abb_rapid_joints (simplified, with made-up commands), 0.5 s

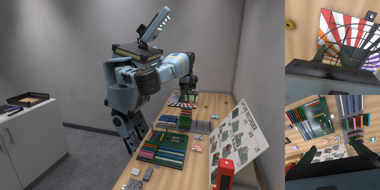R joints 112 45 -81 120 -81 99 -104, 396 -182 278, -1 0 -100, 0 100 0, 110. L joints 53 69 -59 118 64 -79 139, 364 357 26, 1 0 -100, -100 -5 -1, 46. Torso joints 471. Base. Camera 547 -1048 602, -41 85 -34, 91 41 -6
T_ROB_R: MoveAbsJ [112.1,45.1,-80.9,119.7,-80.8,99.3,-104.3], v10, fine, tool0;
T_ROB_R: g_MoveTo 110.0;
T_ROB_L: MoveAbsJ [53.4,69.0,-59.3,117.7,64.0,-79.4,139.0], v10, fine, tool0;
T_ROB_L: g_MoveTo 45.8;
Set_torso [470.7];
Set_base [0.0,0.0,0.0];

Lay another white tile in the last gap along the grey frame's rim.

T_ROB_L: MoveAbsJ [53.4,69.1,-59.1,117.6,64.7,-79.3,138.7], v10, fine, tool0;
T_ROB_L: g_MoveTo 60.8;
Set_base [0.1,0.0,0.0];
